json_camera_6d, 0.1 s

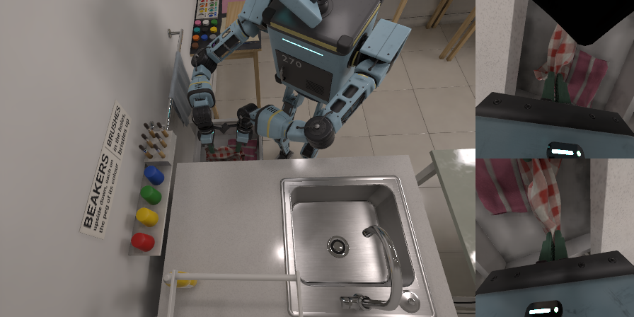R -120 -39 1266, 14 70 70, -3 71 -70, 4. L 1 -47 1251, -20 68 71, 3 -72 69, 4. Base. Camera 1975, -11 -44 -89
{"right": {"position": [-0.120, -0.039, 1.266], "rotation": [0.990, -0.072, -0.122, -0.035, 0.712, -0.702], "gripper": 0.004}, "left": {"position": [0.001, -0.047, 1.251], "rotation": [-0.979, -0.159, -0.127, 0.027, -0.720, 0.694], "gripper": 0.004}, "base": [0.000, 0.000, 0.000]}

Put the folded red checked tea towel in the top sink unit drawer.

{"right": {"position": [-0.120, -0.038, 1.271], "rotation": [0.990, -0.071, -0.122, -0.036, 0.711, -0.703], "gripper": 0.004}, "left": {"position": [0.001, -0.045, 1.257], "rotation": [-0.979, -0.161, -0.122, 0.030, -0.714, 0.699], "gripper": 0.004}, "base": [0.000, 0.000, 0.000]}
